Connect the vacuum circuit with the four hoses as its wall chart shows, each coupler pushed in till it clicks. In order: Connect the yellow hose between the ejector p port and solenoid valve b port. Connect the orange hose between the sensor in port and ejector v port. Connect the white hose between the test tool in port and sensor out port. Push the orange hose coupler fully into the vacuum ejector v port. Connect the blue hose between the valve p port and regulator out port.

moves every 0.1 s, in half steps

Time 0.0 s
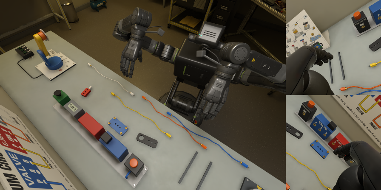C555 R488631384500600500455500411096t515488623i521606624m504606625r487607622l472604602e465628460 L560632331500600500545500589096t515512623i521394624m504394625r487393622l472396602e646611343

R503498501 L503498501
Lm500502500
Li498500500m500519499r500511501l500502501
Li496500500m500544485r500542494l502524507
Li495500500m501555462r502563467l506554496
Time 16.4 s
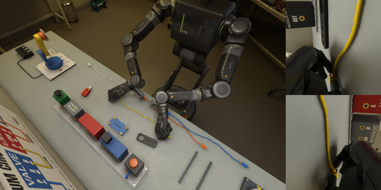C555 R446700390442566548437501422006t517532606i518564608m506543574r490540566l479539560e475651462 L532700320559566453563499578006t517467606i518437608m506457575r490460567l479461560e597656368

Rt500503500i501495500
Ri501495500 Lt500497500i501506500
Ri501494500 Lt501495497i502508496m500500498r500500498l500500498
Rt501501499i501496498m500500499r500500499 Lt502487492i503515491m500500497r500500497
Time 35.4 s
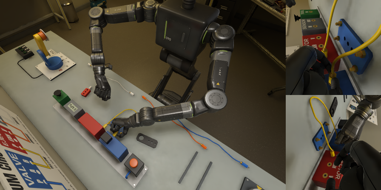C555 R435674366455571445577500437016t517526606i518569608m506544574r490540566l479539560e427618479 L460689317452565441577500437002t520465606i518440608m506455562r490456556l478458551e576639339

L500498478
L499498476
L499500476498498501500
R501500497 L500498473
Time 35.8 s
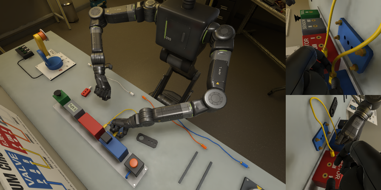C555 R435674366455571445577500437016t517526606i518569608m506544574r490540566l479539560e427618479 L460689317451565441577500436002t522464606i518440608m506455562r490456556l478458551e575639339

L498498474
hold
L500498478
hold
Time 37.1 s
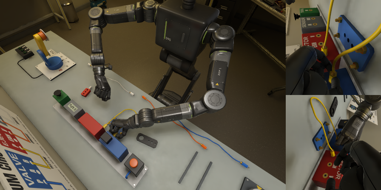C555 R435675365455571445577500437016t517526606i518569608m506544574r490540566l479539560e427618479 L459689316452564440578500437001t521464606i518440609m506455562r490456556l478458551e575639339

hold
L503496501500500500500
hold
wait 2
R502498504501508497500 L504500503t500486492i503515491
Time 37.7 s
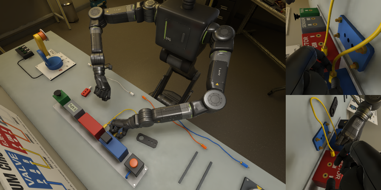C555 R435675365455571445577500437016t517526606i518569608m506544574r490540566l479539560e427618480 L459689316452564440578500437001t521464606i518440609m506455562r490456556l478458551e575639339

R498498505500518496500 L505502504t500497499i500503499
R496498509501532493500 Lt500501500i500499500
R491498509503540492500 L505500504t500502500i500498500
R491496509503546492500 Lt500502500i500498500
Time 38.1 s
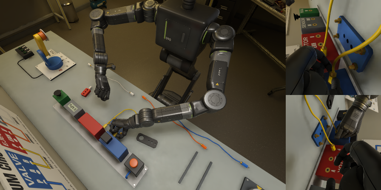C555 R433675367449573454565498424016t517526606i518569608m506544574r490540566l479539560e428622481 L459689316452564440578500437004t521466607i518438609m506455562r490456556l478458551e575639339

R489496508502548490500 Lt501503501i501498500
R489496510502548490500 Lt499508500i499493499m500501503r500502502l500501502
R489496510502548490500 L503492501t498508501m500502507r500501503l500501503
R489496510503548492500 L505474504t497506500m500502507r500502506l500502503
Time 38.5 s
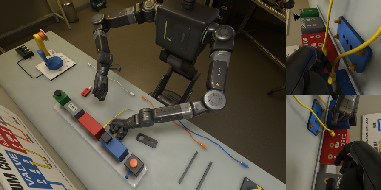C555 R431675369443577473538496408016t517526606i518569608m506544574r490540566l479539560e429628480 L459689316452564440578500437013t520472607i517433608m506456566r490458558l478459552e575640339

R489496508503546492500 L510456506500498500500t498502499m500501507r500501503l501502505
R489496508502546490500 L521446505504490500500t498501499m500500505r500503504
R489498510502546490500 L535450502506480499500r500502504l500500503
R488498511503548492500e505504466 L547464496511464499500l500500502
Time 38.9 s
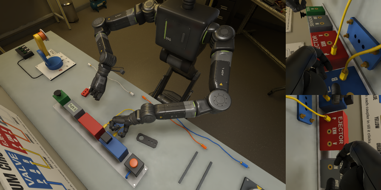C555 R428675372443582491508495400016t517526606i518569608m506544574r490540566l479539560e430631475 L463681317455565439581501442016t517475606i517431608m506457573r490460563l478461557e580638337

R487496509504548491500 L557478488513452500500m500500501l500500502
R486494507504546491500 L562488481516446501500r500499501
R487498509503544489500 L566488479516444501500r500499501
R489498508503540492500 L566488479516442501500
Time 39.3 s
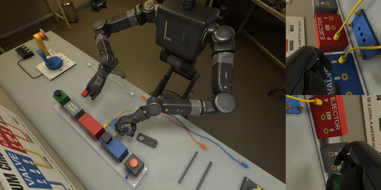C555 R425675374448585510477498403016t517526606i518569608m506544574r490540566l479539560e431632468 L475678313477572435596505471016t517475606i517431608m506457574r490460565l478461559e586644339

R490498507502532495500 L567488481516442501500
R494496505501524497500 L567488481515444499500
R496496505501516497500 L566490479515444499500
R499496503501510497500 L566490479515444499500
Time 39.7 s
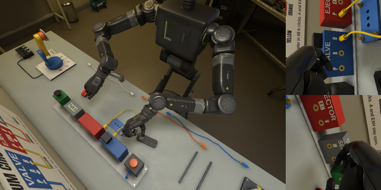C555 R424674375454587519460500408016t517526606i518569608m506544574r490540566l479539560e432633464 L488676309500579438599507509016t517475606i517431608m506457574r490460566l478461559e590647340

R499498503 L564490480517444498500e502498499
L566490479517444498500e498492496
L563488478515446499500
L554490483512454498500
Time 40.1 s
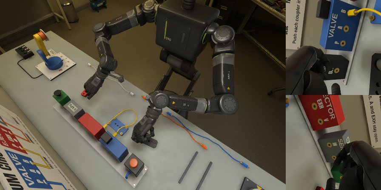C555 R423674376455587521459500409016t517526606i518569608m506544574r490540566l479539560e432633464 L501675306521585451589503545016t517475606i517431608m506457574r490460566l478461559e591647340

L541492488511466499500
L522496495506480499500
L509498500
L503498501
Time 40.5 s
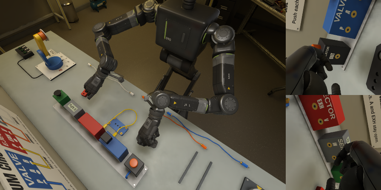C555 R424675376455587521459500409016t517526606i518569608m506544574r490540566l479539560e432633464 L507675304529587460581500559016t517475606i517431608m506457574r490460566l478461559e590647340

hold
hold
L501498502 B498502500
B493508500
B484516500
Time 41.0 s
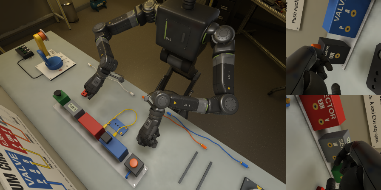C555 R424675376455587521459500409016t517526606i518569608m506544574r490540566l479539560e434633464 L508675304529587459581500559016t517475606i517431608m506457574r490460566l478461559e592647340

B475524500
R512492501499500503500 B467531501
B462537501
B457543500
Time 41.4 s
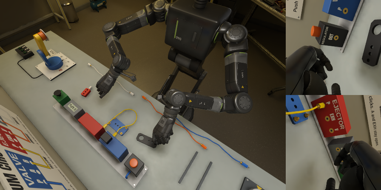C555 R443674378455587520459500409016t517526606i518569608m506544574r490540566l479539560e452633466 L527674306529587459581500559016t517475606i517431608m506457574r490460566l478461559e610647342

B454546500
R500500500 B452547500
B453546501
B454545501
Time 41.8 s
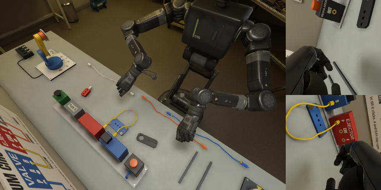C555 R471674381454587520459500409016t517526606i518569608m506544574r490540566l479539560e479633469 L554674309529587460581500559016t517475606i517431608m506457574r490460566l478461559e637647345

B457542501
B462537500
B468531500
B475525500
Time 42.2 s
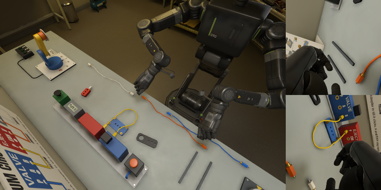C555 R494674383454587520459500409016t517526606i518569608m506544574r490540566l479539560e502633471 L578674312529587460581501559016t517475606i517431608m506457574r490460566l478461559e660647348

B484516500
B492508500
hold
hold
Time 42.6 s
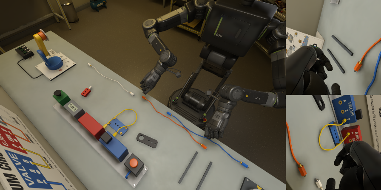C555 R500674384454587520459500409016t517526606i518569608m506544574r490540566l479539560e508633472 L584674313529587459581501559016t517475606i517431608m506457574r490460566l478461559e666647348

hold
hold
hold
hold
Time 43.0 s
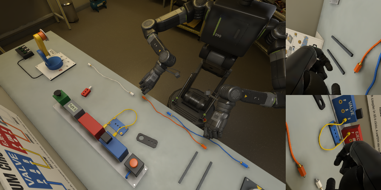C555 R499675384455587520459500409016t517526606i518569608m506544574r490540566l479539560e508633472 L583675312529587460581500559016t517475606i517431608m506457574r490460566l478461559e666647348

hold
hold
hold
hold
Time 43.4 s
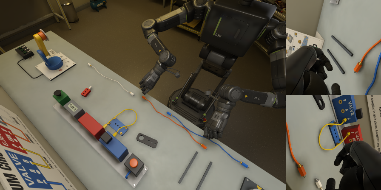C555 R499675384455587520459500409016t517526606i518569608m506544574r490540566l479539560e508633472 L583675312529587460581500559016t517475606i517431608m506457574r490460566l478461559e666647348

hold
R501508502503506505500 L498508496495498496500t500499500i500501500
R500520500507512510500t500504499i500496499m500500499r500500499l500500499 L494522492491494491500t500496499i501505498m500500499r500500499
R501538497512522514500t500502500i500498500m500500501r500500501 L486540487486490487500t500498500i500502500m500499500r500500501
R500548496515528517500t500504499i500496499m500499500r500500499 L482552482482486482500t500496499i500504499m500500499r500500499l501500500
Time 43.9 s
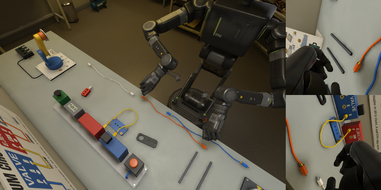C555 R499678384452583527452501412012t517528606i518567607m506544574r490540566l478539559e510634468 L582678311535583457579499562012t517472606i517434607m506457573r490460566l478461559e663648349

R500556496517532520500t501508497i501493497m500500497r500500497l501501498 L478560480480484479500t500500501i500499501m500500501r500500501
R498554496518530522500t500499500i500498500m500500499r500499500l501500500 L479558482480486479500t500501500
R498552496516530523500i500502501m500500501r500500501 L483554484481488481500
R499550498516526521500t499495502i499504502m500500502r500500502 L487552489482490482500t500501500
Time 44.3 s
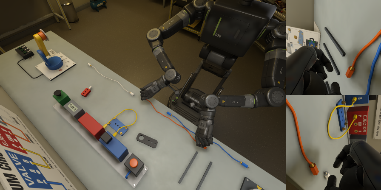C555 R498689383449573546435503424009t518529605i518564607m506543573r490540565l479539559e517640455 L579689307550572451572497569012t517473606i517433608m506457574r490460566l479461559e651651353

R501550497514516518500l500500501 L492548493485494488500
R502550499511506512500m500500501 L496544497488498490500
R501542502506502508500 L501534502
R501530502e512508489 L501524502
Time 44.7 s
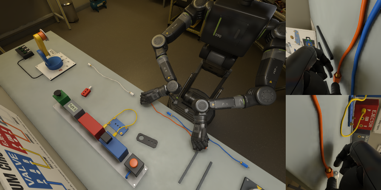C555 R498698383447564556429503429012t517528606i517566608m506543574r490540566l479539560e524645448 L578698305556564447570497571013t517473606i518433608m506457574r490460566l479461559e645654357

R501520502 L501518502
R501514502 L501516502
R503512501
L501512502
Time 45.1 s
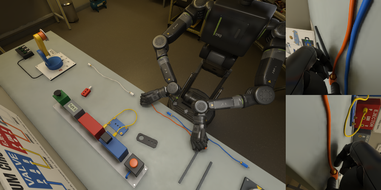C555 R498700383446563556429501430012t517528606i517566607m506543574r490540566l479539560e525645447 L578700305556563447570498571012t517473606i517433607m506457574r490460566l479461559e645655358

Rt501499501i500501501
hold
Lt501500500
Rt501504501i500496501 Lt501495500i501505500
hold
Rt501504500
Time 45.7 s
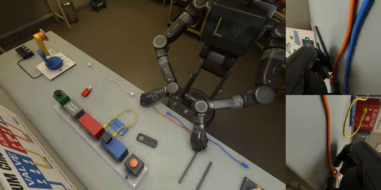C555 R498700383446564555429501430009t516530607i517565608m506543574r490540566l479539560e525645447 L578700305555564446570499571009t517470606i517435608m506457574r490460566l479461559e645655358

Rt501503500i501495500 Li501505500
hold
Rt501502500i501495500 Lt501499500i501505500
R505512504t501502500 Lt501498500
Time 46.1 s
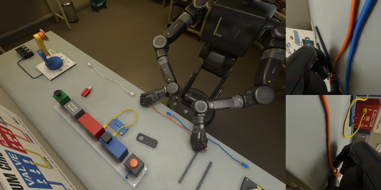C555 R498700383446564555429501430006t517533607i518564608m506543574r490540566l479539560e525645447 L577700305555564446570499571006t517468606i518436608m506457574r490460566l479461559e645655358

Rt501502500i501495500 Li501505500
Rt501502500 Lt500497500
Rt501500500i501495500 Li500505500
Rt501501498i501496498 Lt500502500i500501500
Rt502510494i502488494m500500497r500500498l500501498 Lt501495497i501508496m500500498r500500498l500500499
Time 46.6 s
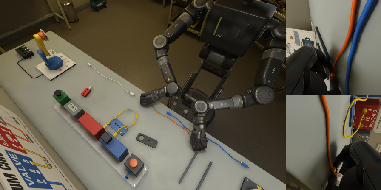C555 R498700383446564555429501430004t517534606i518563608m506543574r490540566l479539560e525645447 L577700305555564446570499571004t517466606i518437608m506457574r490460566l479461559e644655358

Rt503517490i504482489r500500497l501500497 Lt502486492i503515491m500500497r500500497l500500497
Rt503518489i504481489m500500497l501500497 Lt503481489i504520488m500500497
Rt503518490i504482490m500500497r500500497l501500497 Li504518490m500500497r500500497
Rm500500497r500500497 Li504519490m500500497r500500497l501500498
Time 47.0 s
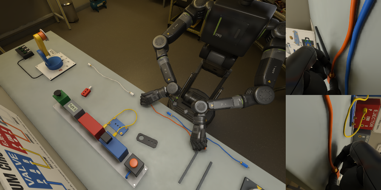C555 R498700383446564555429501430002t517536605i518561606m506543571r490540563l479539556e525645447 L577700305556564447570499571002t517465605i518439606m506457571r490460563l479460557e645655358

Rm500500497l500500498 Lm500500497l501499498
Rm500500497r500500497l500500498 Lt503482489m500500497r500500497l500499498
hold
R505510504m500500497r500501497l500501498 L506510503i504519489m500500497r500500497l500500498
R505498504502500499500 L506500503500498500500
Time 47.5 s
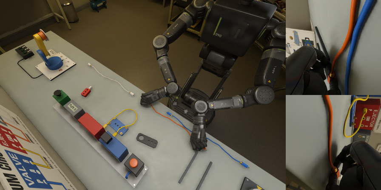C555 R498700383446564555429501430001t517536605i518561607m506543567r490540559l479539554e525645447 L577700305556564447570499571001t517464606i518439607m507457567r491460559l479459554e645655358

R505484504500500500500 L505486504m500500497r499499498l500499498
R505468504498494501500i504481489m500501498r499501499l500501499 L505472506498502501500e513488486
R505452502496484502500t501516490i503483490 L505454509499512503500t502483489i504517490m500499498l500499499
R510442502498468501500t500512492i503487493m500501498r500501498l500501498 L504442516499528503500t500487492i502513493r500499498l500499498
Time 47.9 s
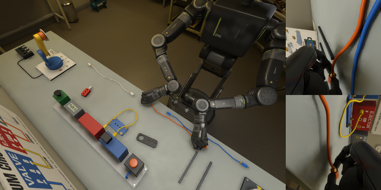C555 R498695383444564553432500427002t519535606i519560607m506544563r490541557l478541552e522643450 L578696306554564445572500570001t519465606i518440607m507456563r490459557l478458552e647653356

R513436500497452499500t499508495i501492496m500501498r500501498 L502434521501542502500t500492495i502509496m500499498
R517438498498442496500t499507496l500501499 L500436525501550502500t499493495i501508496m500499499r500499499
R519440497498438496500t500509495i499491495r500502500e453454565 L499440528504554503500t500490494i502510495r500498500
R521446493500438496500t501512493i501489493m500500501 L495444530504554503500t500488493i502512494
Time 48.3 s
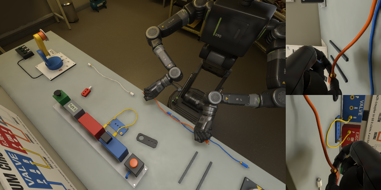C555 R501684382430565529461500408003t517535606i519560607m506545562r490542555l478542550e513636461 L577684310534565432589500545003t518465606i518440607m507455562r490458556l478458550e661649350

R521448493500440496500t502514492i502487492 L495446530503554501500t501486491i503513492l500500501
R525452492500440496500t502516490i503485491 L492452533504554500500t501484490i503515491m500500501
R528452488498440496500t502518489i503483490 L489452535504554500500t501482488i503517489
R530458484498440496500t502519488i504483489 L485458537505554502500t501481488i501518489
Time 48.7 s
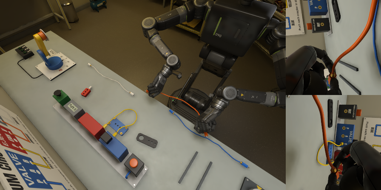C555 R505675378426567500500500400002t518535606i520560607m506545563r490544556l478542550e507629473 L574675315508567426599500511002t518465606i520440607m507455563r490457556l478458551e672643347

R530466484500440496500t502520487i502481488e483464545 L484466538504554500500t502480487i502519488
R532478483500440496500e485464540 L484478538504554500500e534462487
R534490482503438496500 L481490541504554500500e526464489
R535498482503438496500 L479496542504554500500
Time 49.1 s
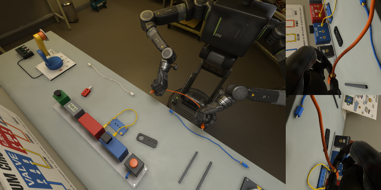C555 R512670374433568472540501408002t518535606i520560608m506545563r490544556l478542550e504623480 L570671323482568429597500475002t517465606i518440608m507455563r490457556l478458551e679636344

R536498479502440495500 L477498542504554500500
R535500480500446496500 L479500538504548498500
R529498483501454497500 L483500532504542498500
R522498486501464497500 L487500527504532498500
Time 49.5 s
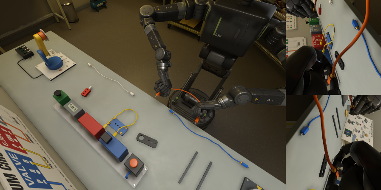C555 R519671369448570451569501428002t518535606i520560608m506545563r490544556l478542550e503616481 L565671331461570440584499446002t517465606i518440608m507455563r490457556l478458551e680630343

R517496489501474497500 L490498519503524501500t503482488i504518489
Rt502519489i502482489 Lt502482489
R504498500500494500500t502514492i501486492m500500499r499500499 L498498505t501486492i502513493m500500499r500500499l500500499
Rt501510495i500490495 Lt500490495i502509496
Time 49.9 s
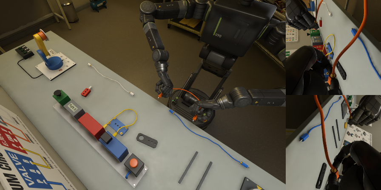C555 R521671367455571445577500437002t518535606i519560608m506545563r490544556l478542550e504610479 L563671333455570445578500437002t518465606i518440608m507455563r490457556l478458551e679628342

R501498502500500500500t501509495i501491495
Ll501500500
hold
hold
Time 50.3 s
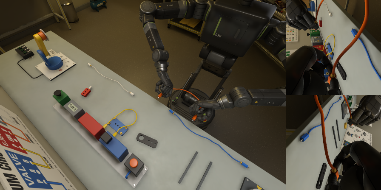C555 R521671367455571445578500437002t518535606i519560608m506545562r489543555l478542550e504610479 L563671333455571445578500437002t518465606i519440608m507455562r490457555l478458550e679628342

Re499526507
Re500548509
R501500502e501560515
Re504558512
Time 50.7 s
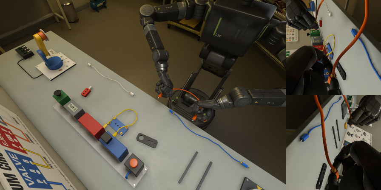C555 R521671367455571445578500437002t518535606i519560608m506545562r489543555l478542550e504617480 L563671333455571445578500437002t518465606i519440608m507455562r490457555l478458550e679628342

Re506558511
Re508562511
Re511560508
Re514560506
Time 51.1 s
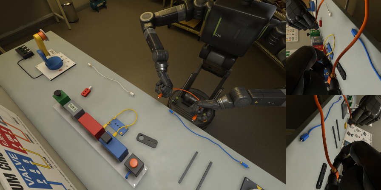C555 R521671367455571445578500437002t518535606i519560608m506545562r489543555l478542550e505628482 L563671333455571445578500437002t518465606i519440608m507455562r490457555l478458550e679628342

Re517562502
R501498502e519562501
Re518554500
hold
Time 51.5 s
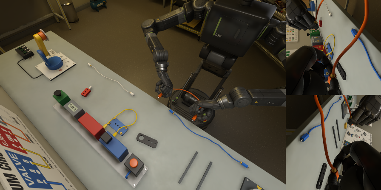C555 R521671367455571445578500437002t518535606i519560608m506545562r489543555l478542550e508639483 L563671333455571445578500437002t518465606i519440608m507455562r490457555l478458550e679628342

hold
hold
hold
B501499500
B504494500
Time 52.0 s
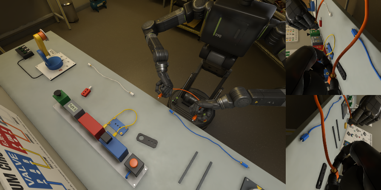C555 R521671367455571445578500437002t518535606i519560608m506545562r489543555l478542550e509641483 L563671333455571445578500437002t518465606i519440608m507455562r490457555l478458550e679628342

B508485500
B513477500
B518469499
B522462499
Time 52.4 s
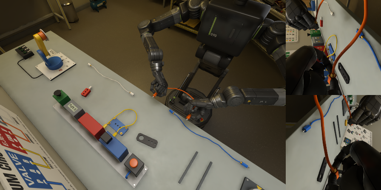C555 R511670369455571445577500437002t518535606i519560608m506545562r489543555l478542550e499641485 L553671335455571445578501437002t518465606i519440608m507455562r490457555l478458550e669628343

L498498501 B525455499
B528450500
B531445500
B533442499
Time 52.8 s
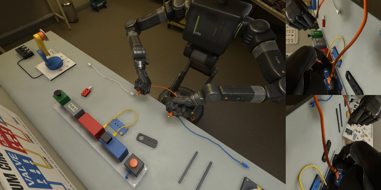C555 R488671373455571445577500437002t518535606i519560608m506545562r489543555l478542550e476641489 L530671339455571445578501437002t518465606i519440608m507455562r490457555l478458550e646628347

B535439499
B536437499
B536438499
B535439499
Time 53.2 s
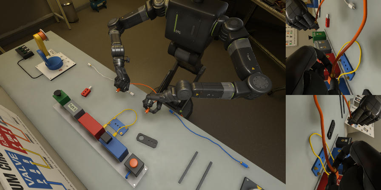C555 R458671378455571446577500436002t518535606i519560608m506545562r489543555l478542550e446641494 L499671344455571445577500437002t518465606i519440608m507455562r490457555l478458550e616628352

B534441499
B532444499
B529448499
B526453500
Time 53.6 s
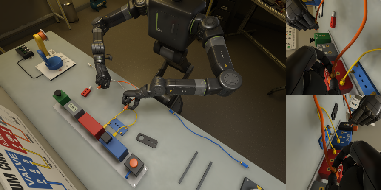C555 R430671383455571446577500436002t518535606i519560608m506545562r489543555l478542550e419641499 L472671349455571445577500436002t518465606i519440608m507455562r490457555l478458550e588628357

B522461500
B519467500
B514475499
B510483500
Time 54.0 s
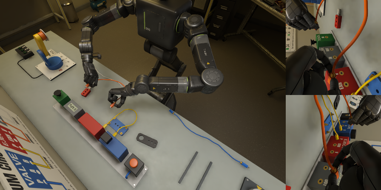C555 R415671386455571446577500436002t518535606i519560608m506545562r489543555l478542550e403641502 L457671351455571445577500436002t518465606i519440608m507455562r490457555l478458550e573628359

B505491500
hold
hold
hold
